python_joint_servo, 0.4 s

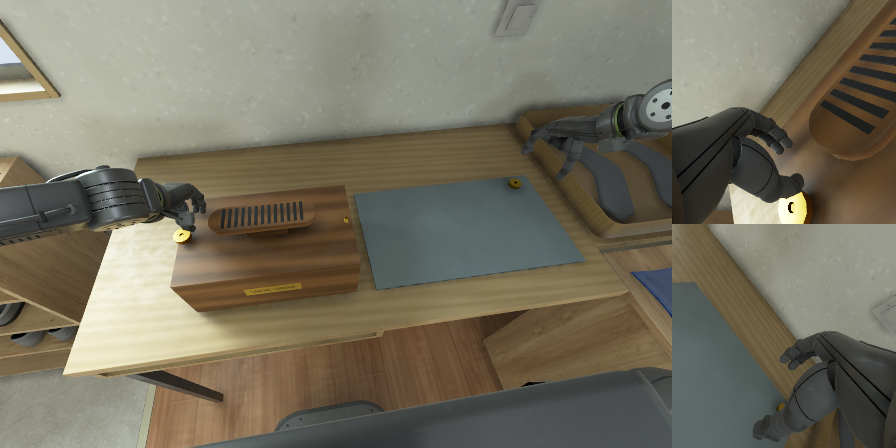R joints 116 87 -123 92 100 -47 -13, 501 -480 1089, 0 0 -100, 97 26 0, 68, tips 12 -1 105, 20 79 106, 5 80 105, -8 34 56, -18 33 50. L joints 99 58 -121 118 45 -49 70, 515 211 1021, 1 3 -100, -98 18 -1, 32, tips 13 -21 104, 20 -65 106, 6 -66 106, -8 -34 55, -18 -33 50. Torso joints 836. Base. Head -9 54. Camera 127 -12 1496, 57 -9 -81, -15 -99 0
right.servo_j([2.032, 1.511, -2.148, 1.612, 1.737, -0.814, -0.233])
right.gripper.move(0.068)
right.move_thumb(0.012, -0.001, 0.105)
right.move_index(0.020, 0.079, 0.106)
right.move_middle(0.005, 0.080, 0.105)
right.move_ring(-0.008, 0.034, 0.056)
right.move_little(-0.018, 0.033, 0.050)
left.servo_j([1.734, 1.004, -2.104, 2.052, 0.778, -0.859, 1.224])
left.gripper.move(0.032)
left.move_thumb(0.013, -0.021, 0.104)
left.move_index(0.020, -0.065, 0.106)
left.move_middle(0.006, -0.066, 0.106)
left.move_ring(-0.008, -0.034, 0.055)
left.move_little(-0.018, -0.033, 0.050)
torso.move(0.836)
base.move(0.000, 0.000, 0.000)
head.move(-0.150, 0.948)

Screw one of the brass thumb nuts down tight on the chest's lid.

right.servo_j([2.030, 1.507, -2.150, 1.610, 1.738, -0.811, -0.232])
left.servo_j([1.756, 1.099, -2.143, 2.126, 0.745, -0.852, 1.211])
left.gripper.move(0.044)
left.move_thumb(0.014, -0.008, 0.105)
left.move_ring(-0.008, -0.034, 0.054)
head.move(-0.147, 0.947)
